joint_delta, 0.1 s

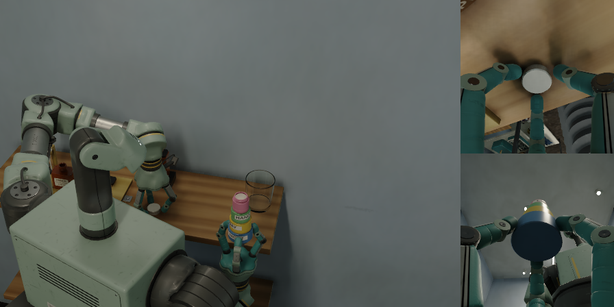R joints 11 7 -34 83 -25 113 -106, 374 -100 158, 1 0 100, -80 59 0, 52, tips 0 -35 146, 30 16 146, -30 17 146. L joints 90 47 -102 113 -123 94 -30, 452 227 17, 0 0 -100, 37 -93 0, 45, tips 0 30 146, 26 -15 146, -26 -15 146. Torso joints 401. Base. Camera -537 -597 1165, 69 40 -60, 53 -85 3

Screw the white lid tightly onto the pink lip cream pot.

R500500500501501499500485t499521493i480486491m524483489 L496501499500497496501493t500497500i496502500m504503500 B500500500
